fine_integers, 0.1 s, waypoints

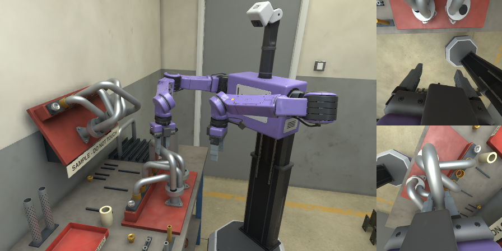R 560 -106 1037, 7 0 -100, 99 -11 7, 27. L 404 71 1051, 0 0 -100, -87 -50 0, 81. Base. Camera 1061 717 1523, -57 -74 -36, -79 61 2
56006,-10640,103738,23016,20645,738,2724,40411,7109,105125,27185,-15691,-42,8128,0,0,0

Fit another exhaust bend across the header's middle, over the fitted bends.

55956,-10613,102610,23003,20646,733,19,40378,7121,105138,27213,-15686,-60,8128,-1,3,8
